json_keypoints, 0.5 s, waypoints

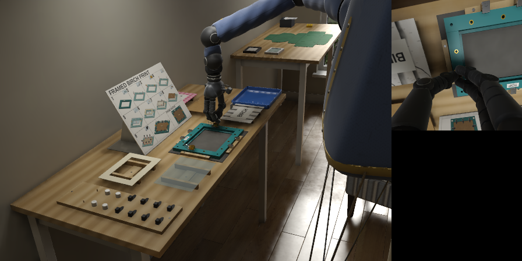R 603 -551 57, -1 1 -100, 42 91 0, 0, tips 0 -8 176, 15 6 178, -15 6 178. Base. Camera 228 1042 773, 26 -87 -43, -96 -26 -6
{"arm": {"points": [604.1, -551.5, 177.1, 599.3, -559.8, 57.1, 607.6, -541.6, 57.1], "thumb": [0.0, -7.7, 176.2], "index": [15.2, 5.6, 177.6], "middle": [-15.2, 5.8, 177.7]}, "base": [0.0, 0.0, 0.000]}

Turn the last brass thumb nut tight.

{"arm": {"points": [608.1, -551.3, 176.2, 612.8, -559.1, 56.2, 602.8, -541.4, 56.3], "thumb": [0.0, -5.8, 175.4], "index": [15.2, 5.2, 178.2], "middle": [-15.2, 5.5, 178.1]}}
